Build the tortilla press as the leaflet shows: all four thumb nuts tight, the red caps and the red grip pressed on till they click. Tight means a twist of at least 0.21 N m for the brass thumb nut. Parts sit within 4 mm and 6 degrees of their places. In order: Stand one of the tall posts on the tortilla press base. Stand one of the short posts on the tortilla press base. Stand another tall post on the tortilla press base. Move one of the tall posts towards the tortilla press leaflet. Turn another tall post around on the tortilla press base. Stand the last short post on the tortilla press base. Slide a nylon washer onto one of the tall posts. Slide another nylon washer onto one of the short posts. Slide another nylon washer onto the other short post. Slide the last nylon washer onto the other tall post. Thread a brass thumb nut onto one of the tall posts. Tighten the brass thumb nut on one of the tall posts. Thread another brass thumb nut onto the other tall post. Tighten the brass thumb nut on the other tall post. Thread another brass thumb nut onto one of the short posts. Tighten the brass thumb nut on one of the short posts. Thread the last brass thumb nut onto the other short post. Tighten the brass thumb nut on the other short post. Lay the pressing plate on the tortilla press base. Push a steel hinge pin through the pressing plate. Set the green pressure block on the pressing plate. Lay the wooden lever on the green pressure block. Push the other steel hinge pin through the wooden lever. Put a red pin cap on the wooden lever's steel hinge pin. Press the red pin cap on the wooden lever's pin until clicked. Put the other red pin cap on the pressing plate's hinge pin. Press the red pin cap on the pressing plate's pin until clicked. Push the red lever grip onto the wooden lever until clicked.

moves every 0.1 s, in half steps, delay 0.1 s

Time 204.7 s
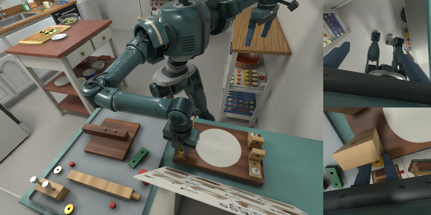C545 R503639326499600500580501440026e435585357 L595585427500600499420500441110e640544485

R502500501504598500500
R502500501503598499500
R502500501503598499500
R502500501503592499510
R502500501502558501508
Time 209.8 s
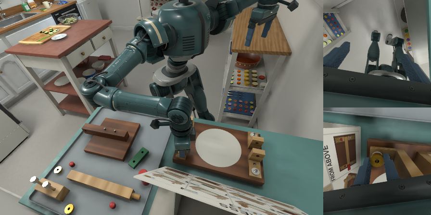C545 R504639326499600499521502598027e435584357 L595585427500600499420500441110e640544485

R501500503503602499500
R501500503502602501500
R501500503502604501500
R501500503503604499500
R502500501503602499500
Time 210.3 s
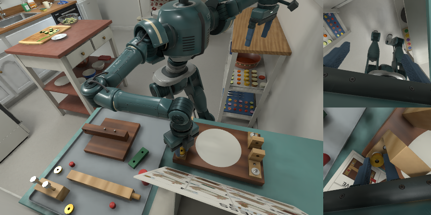C545 R503639326498600500593502537027e436585357 L595585427500600499420500441110e640544485

R502500501502602501500
R502500501502602501504e504496497
R502500501502604501500
R502500501502604501500
R502500501502602501500
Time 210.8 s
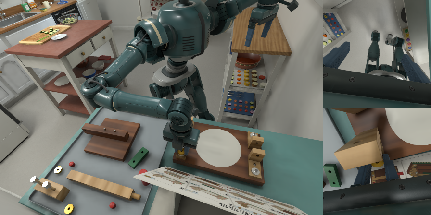C545 R503639327499600501583501444026e436585357 L595585427500600499420500441110e640544485

R502500501503602499500
R502500501503604499500
R502500501503604499500
R502500501503596499510
R502500501503560499508
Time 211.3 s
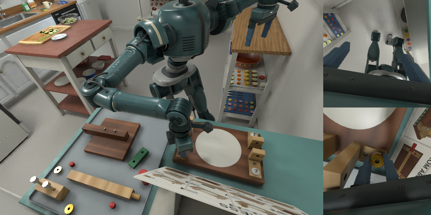C545 R504639326501600501502500400026e435586357 L595585427500600499420500441110e640544485

hold
hold
hold
R498500499502500501500
hold
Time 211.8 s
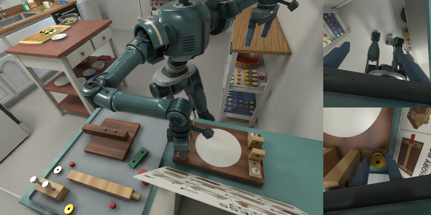C545 R504639327501600501493501400034e435586357 L595585427500600499420500441110e640544485

hold
hold
R500500500500456500500
R500500500498412499500e504494497
R500500500498398499500
R500500500498396499500
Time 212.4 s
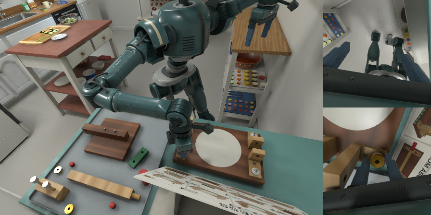C545 R504639326500600502534502406034e436585357 L595585427500600499420500441110e640544485

R500500500498396499500
R500500500498396499500
R502500501497396501500
R502500501497396501500
R500500500498396499500
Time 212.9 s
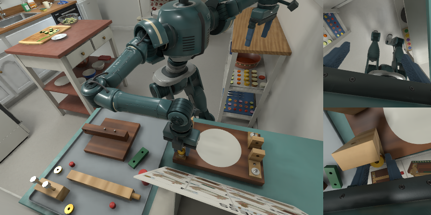C545 R504639327498600501597502477034e436585357 L595585427500600499420500441110e640544485

R498500499498398499500e497494501
R500500500498396499500
R500500500500396500500
R500500500500398500500
R500500500498396499500
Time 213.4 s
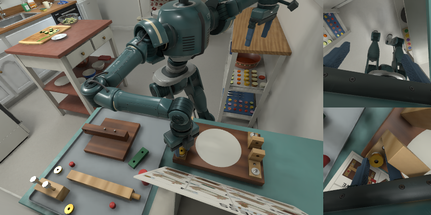C545 R504639326498600500573501568034e436585357 L595585427500600499420500441110e640544485

R500500500498396499500
R500500500498396499500e497492501
R500500500498398499500
R500500500498398499500
R500500500498396499500
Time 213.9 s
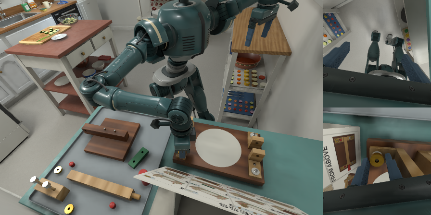C545 R504639327500600499484501599034e435584357 L595585427500600499420500441110e640543485

R500500500498396499500
R500500500497396501500
R500500500497396501500
R500500500500396500500
R498500499500404500500
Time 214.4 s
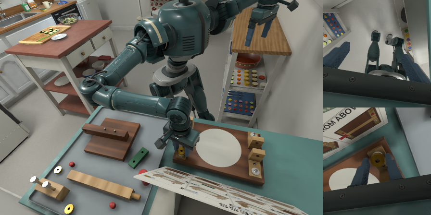C545 R504639327501600499409502541034e434584357 L595585427500600499420500441110e640543485

R500500500500440500500
hold
hold
R500500500500500500486
hold
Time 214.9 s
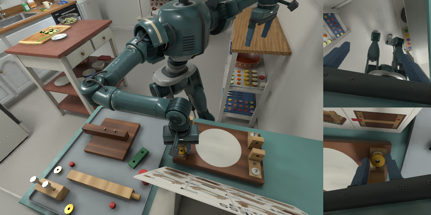C545 R504639327501600500400501505034e435584357 L595585427500600499420500441110e640543485

hold
hold
hold
hold
R502500501500544500500
R502502501500588500500e497496501
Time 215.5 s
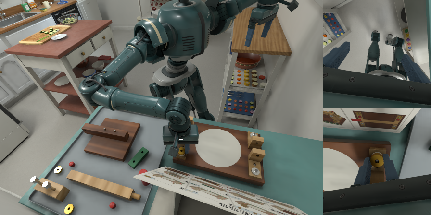C545 R503639327501600499402501518026e434584357 L595585427500600499420500441110e640543485

R502502501500602500500
R502502501502604501500
R502502501503604499500
R502502501503604499500
R502502501502604501500
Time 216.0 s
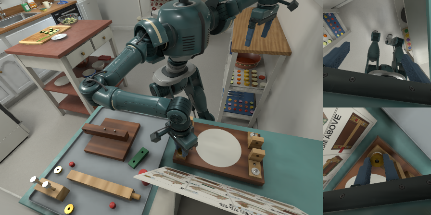C545 R504639326500600498460502592026e435584357 L595585427500600499420500441110e640543485

R502502501502604501500
R502502501503604499500e501496498
R502502501503604499500
R502502501503604499500
R501502503503602499500
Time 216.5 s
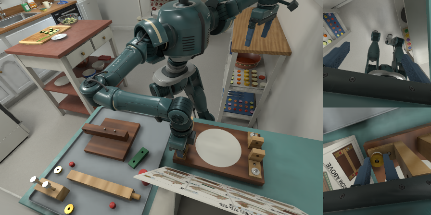C545 R503639326498600499555502584026e436584357 L595585427500600499420500441110e640544485

R501502503503602499500
R501502503503604499500
R502502501503604499500
R502502501503604499500
R502502501503604499500
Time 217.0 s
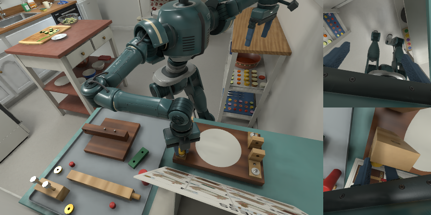C545 R503639326498600500600502501026e436585357 L595585427500600499420500441110e640544485

R504502502503604499500
R504502502503604499500
R504502502503604499500e497496501
R504502502503604499500
R504502502503602499500
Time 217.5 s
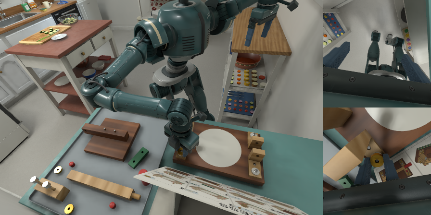C545 R503639326499600501556501417026e436585357 L595585427500600499420500441110e640544485

R504502502503604499500
R504502502503596499510
R504502502503560499508
hold
R498500499501504498500
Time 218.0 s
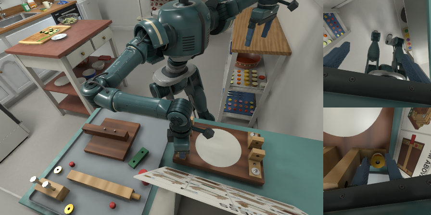C545 R504639327500600501493501400034e436586357 L595585427500600499420500441110e640544485

R498500499501494498500
R500500500500456500500
R500500500498416499500
R500500500498400499500
R500500500497398501500
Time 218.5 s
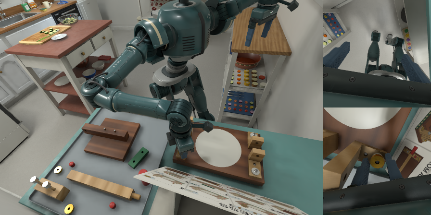C545 R504639327500600502543501410034e435586357 L595585427500600499420500441110e640544485

R500500500497398501500e504490496
R500500500500398500500
R500498500498398499500
R500500500498396499500
R500500500498396499500
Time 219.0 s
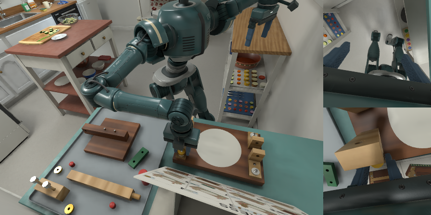C545 R504639327499600501599501485034e436585357 L595585427500600499420500441110e640544485

R500500500498398499500
R500500500497398501500
R498500499497398501500
R500500500500396500500
R500500500500396500500
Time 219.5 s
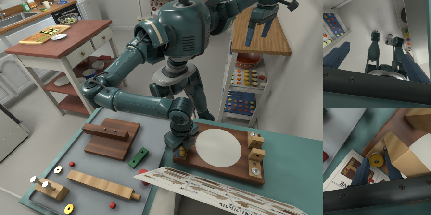C545 R504639326498600499567502574034e436585357 L595585427500600499420500441110e640544485

R500500500498398499500
R500500500498398499500
R500500500498396499500e497492501
R500500500498398499500
R500500500498398499500
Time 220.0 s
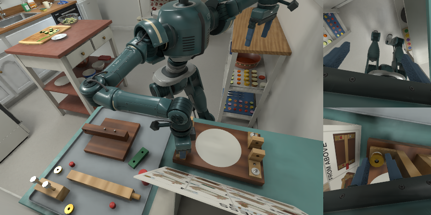C545 R504639326500600498477502597034e435584357 L595585427500600499420500441110e640544485

R500500500500404500500
R500500500500440500500
hold
hold
R500500500500500500486
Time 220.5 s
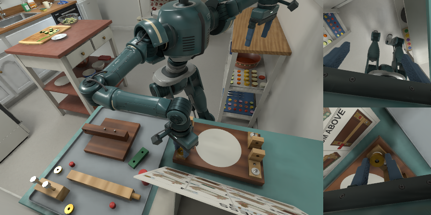C545 R504639327501600499436501577034e435584357 L595585427500600499420500441110e640544485

hold
hold
hold
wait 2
R501500498500544500504
R501500498500588500500
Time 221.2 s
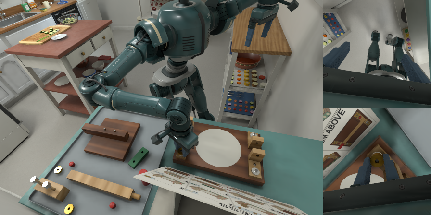C545 R504639327500600499446501584027e435584357 L595585427500600499420500441110e640544485

R501500498502602501500
R500500500502602501500
R500500500500604500500
R500500500500602500500e501494498
R500500500502602501500
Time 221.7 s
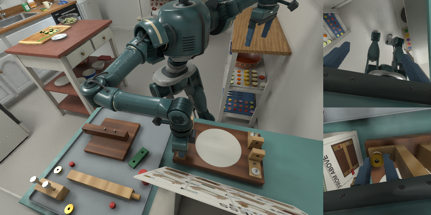C545 R504639326499600499539502592026e435584357 L595585427500600499420500441110e640544485

R500500500502604501500
R500500500503604499500
R500500500503602499500
R499500502503602499500
R501500503502602501500
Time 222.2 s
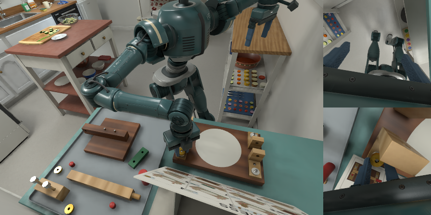C545 R503639326498600500598502519026e436585357 L595585427500600499420500441110e640544485

R501500503502602501500
R501500503503604499500
R502500501503604499500
R502500501503602499500
R502500501503602499500e500496500
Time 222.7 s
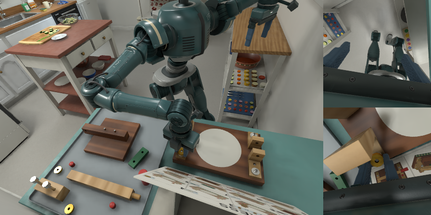C545 R503639326499600501570501429026e436586357 L595585427500600499420500441110e640544485

R502500501503602499500
R504500502503604499500
R504500502503596499510
R504500500503560499508
hold
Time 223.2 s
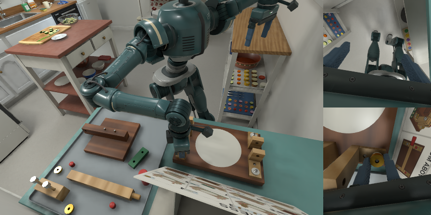C545 R504639326501600501494501400036e435586357 L595585427500600499420500441110e640544485

R498502499
R497502501500492500500
R498500499500454500500
R500500500497414501500
R501500498497398501500
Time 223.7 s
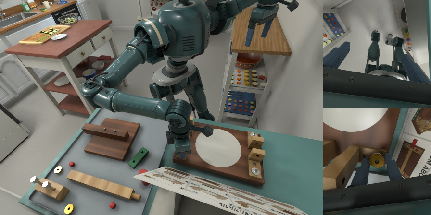C545 R503640326500600501526501404034e435586357 L595585427500600499420500441110e640544485

R500500500498394499500
R500498500500394500500
R500500500498394499500e501492498
R501500498498394499500
R500498500498392499500
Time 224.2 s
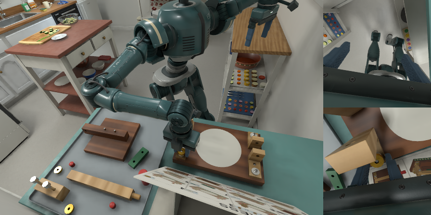C545 R503640326499600501596501470034e436585357 L595585427500600499420500441110e640544485

R502500501498392499500
R500500500497394501500
R501500498497394501500
R502498501498394499500
R502500501498394499500
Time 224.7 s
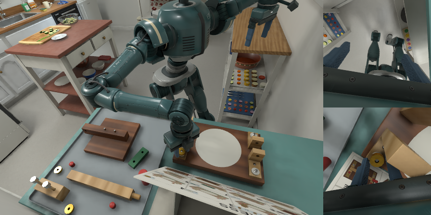C545 R504639326498600499575502566034e436585357 L595585427500600499420500441110e640544485

R500500500498394499500
R500500500500394500500e495492502
R500500500500392500500
R500500500498394499500
R499500502498394499500
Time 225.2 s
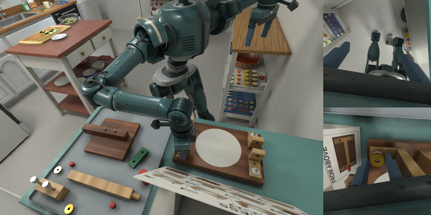C545 R504640326500600499484501599034e435584357 L595585427500600499420500441110e640544485

R500498500498394499500
R500500500498400499500
R498500499500438500500
R500500500500478500500
hold
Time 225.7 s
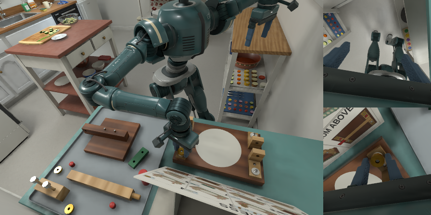C545 R504639326501600499425502567034e435584357 L595585427500600499420500441110e640544485

hold
R500500500500500500486
hold
R500500500
hold
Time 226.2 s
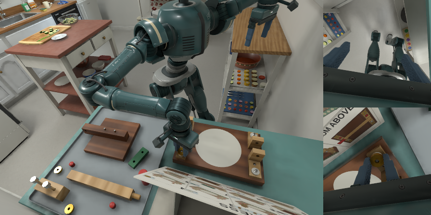C545 R504639327501600499425501566026e435584357 L595585427500600499420500441110e640544485

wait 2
R501500498500548500500
R501502498502594501500
R501502498502610501500
R500502500502612501500e504496497
R500502500502612501500
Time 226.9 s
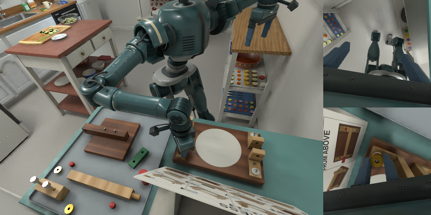C545 R504639326499600498492502600026e435584357 L595585427500600499420500441110e640543485

R500502500502610501500
R500502500502610501500
R502502501503610499500
R502502501503610499500
R502502501503610499500
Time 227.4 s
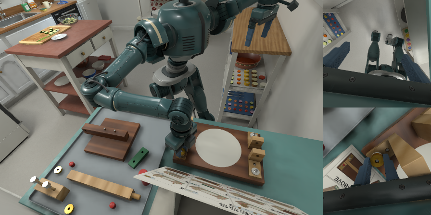C545 R503639326498600499582502557026e436585357 L595585427500600499420500441110e640543485

R502502501503610499500
R502502501503610499500
R502502501503610499500e504496497
R502502501503606499500
R503500499503588499500
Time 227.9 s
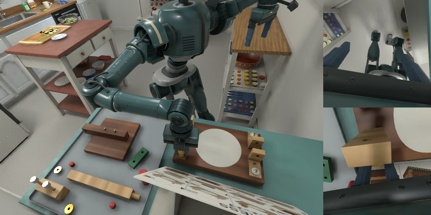C545 R503640326499600501591501458026e436585357 L595585427500600499420500441110e640544485

R503500499503570499500
R503500499500562500500
R503500499500556500500
R503500499500536500500
hold
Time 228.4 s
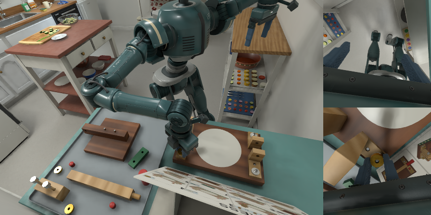C545 R503640326499600501558501419026e436585357 L595585427500600499420500441110e640544485

hold
R503500499501502498510
R503500499501502498508
hold
hold
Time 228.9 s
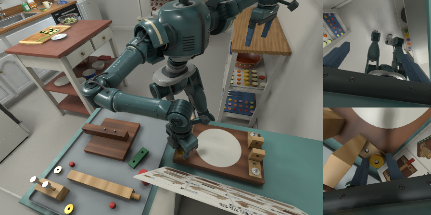C545 R504640326500600502557501418034e436585357 L595585427500600499420500441110e640544485

R500496500
R500472500
R496450500500498500500
R473462500500490500500
R447490499499478502500
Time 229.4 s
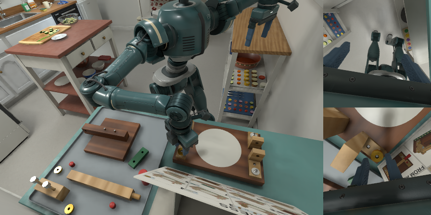C545 R501632326500600502559501419034e434583358 L595585427500600499420500441110e640544485

R428504496500470500500
R419506496500466500500
R414504498498464499500
R414504498498464499503
R414504498498464499500
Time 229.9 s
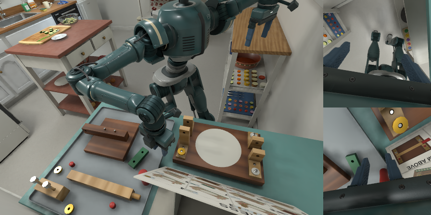C545 R479633325500600501582501442037e419577370 L595585427500600499420500441110e640544485

R414506498499464502500
R412506497499464502500
R413506495500464500500
R413506495498464499500
R414506498497462501500e477482542
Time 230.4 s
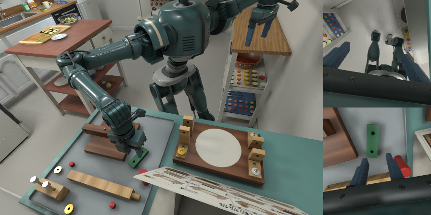C545 R453635324499600500597501477037e410569382 L595585427500600499420500441110e640544485

R414504498497462501500
R415504496498464499500
R413504495499464502500
R412506497499464502503
R414506498499464502500
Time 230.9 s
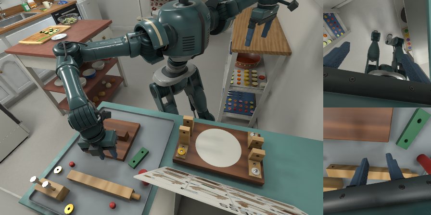C545 R432636323499600500600501508040e406565392 L595585427500600499420500441110e640544485

R414504498498462499500
R413504495498462499500
R413506495499464502500e496506509
R414504498499464502500
R414504498497462501500
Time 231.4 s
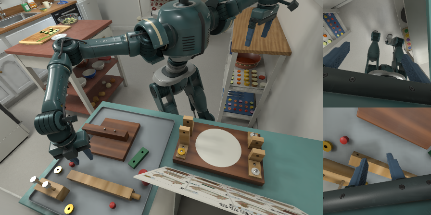C545 R408637322500600500591500542040e404564395 L595585427500600499420500441110e640544485

R412506497497462501500
R415506496499464502500
R415508496499464502500
R417512497499464502500
R438518499499472502500
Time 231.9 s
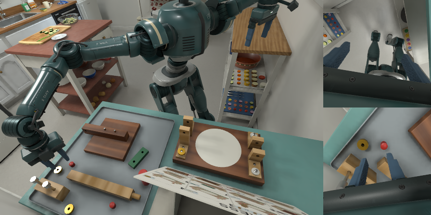C545 R384640322500600499571500570040e405567392 L595585427500600499420500441110e640544485

R463522498499484502500
R483516498499492502500
hold
hold
hold
R498512499
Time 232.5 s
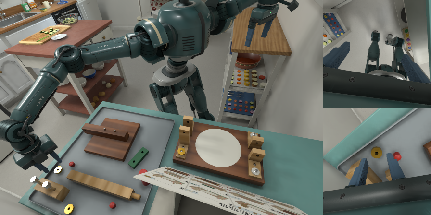C545 R379643321500600499566501576040e406569389 L595585427500600499420500441110e640544485

R496524498501500503500
R498534499
R500538500502502501500
R500530500
R500518500
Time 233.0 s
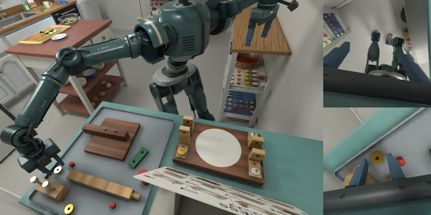C545 R379650321499600500566501575040e408571386 L595585427500600499420500441110e640544485

R500508500
hold
hold
R500500500500500500460
hold
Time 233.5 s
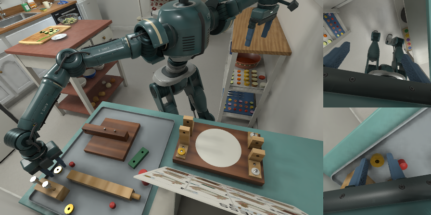C545 R379652321499600500566501575038e408571386 L595585427500600499420500441110e640544485

hold
hold
hold
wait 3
R513478502500494500500
R530456503500488500500e486486533
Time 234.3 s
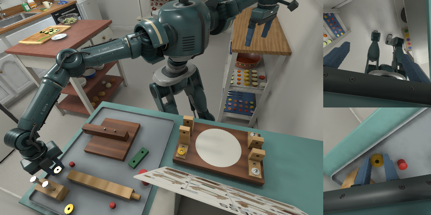C545 R379652321499600500566501575026e407570387 L595585427500600499420500441110e640544485

R558448509500478500500e482484547
R584450510500470500500e484478541
R595456511501466498500e489478535
R597462512501464498500
R598466513501462498500
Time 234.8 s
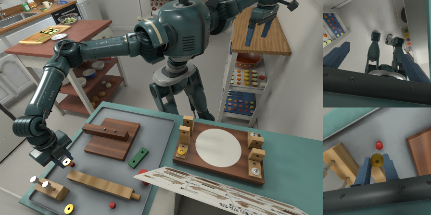C545 R399638324498600499545501589026e404565397 L595585427500600499420500441110e640544485

R597472512501462498500
R597476507501464498500
R598482506500464500500
R598488504500462500500e504510482
R597490503500462500500e507518472
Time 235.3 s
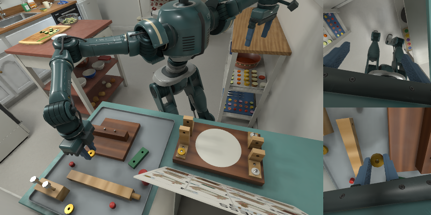C545 R425632326498600499511502599026e404564397 L595585427500600499420500441110e640544485

R596494500501464498500
R597498499501464498500
R594500499500464500500
R595500498500462500500
R595500498500462500500
